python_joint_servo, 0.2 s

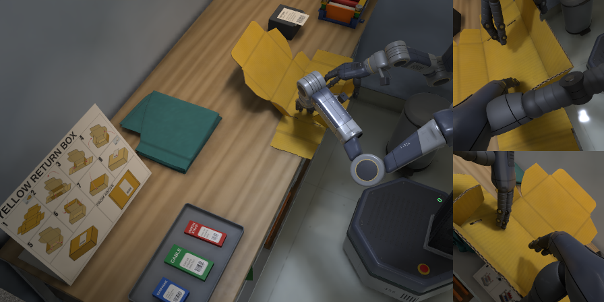R joints 29 22 -66 115 -1 -80 28, 460 -30 849, 18 5 -98, 94 27 19, 96, tips 14 -12 123, 21 104 125, 4 107 125, -13 106 122, -28 105 102. L joints 35 59 -64 78 67 -92 -45, 511 163 834, -7 31 -95, -20 93 31, 96, tips 122 -1 31, 18 -132 109, 7 -145 111, -20 -134 109, -33 -114 94. Torso joints 520. Base. Camera 312 1185 2008, 27 -54 -79, -90 -44 -1
right.servo_j([0.500, 0.378, -1.159, 2.006, -0.021, -1.394, 0.489])
right.gripper.move(0.096)
right.move_thumb(0.014, -0.012, 0.123)
right.move_index(0.021, 0.104, 0.125)
right.move_middle(0.004, 0.107, 0.125)
right.move_ring(-0.013, 0.106, 0.122)
right.move_little(-0.028, 0.105, 0.102)
left.servo_j([0.609, 1.029, -1.119, 1.365, 1.162, -1.605, -0.781])
left.gripper.move(0.096)
left.move_thumb(0.122, -0.001, 0.031)
left.move_index(0.018, -0.132, 0.109)
left.move_middle(0.007, -0.145, 0.111)
left.move_ring(-0.020, -0.134, 0.109)
left.move_little(-0.033, -0.114, 0.094)
torso.move(0.520)
base.move(0.000, 0.000, 0.000)

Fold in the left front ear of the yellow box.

right.servo_j([0.502, 0.375, -1.161, 2.006, -0.022, -1.392, 0.488])
right.move_thumb(0.015, -0.012, 0.123)
right.move_index(0.020, 0.105, 0.124)
left.servo_j([0.549, 1.036, -1.093, 1.265, 1.200, -1.558, -0.891])
left.move_thumb(0.122, 0.000, 0.031)
left.move_index(0.025, -0.136, 0.105)
left.move_middle(0.006, -0.153, 0.102)
left.move_ring(-0.016, -0.138, 0.105)
left.move_little(-0.033, -0.115, 0.094)
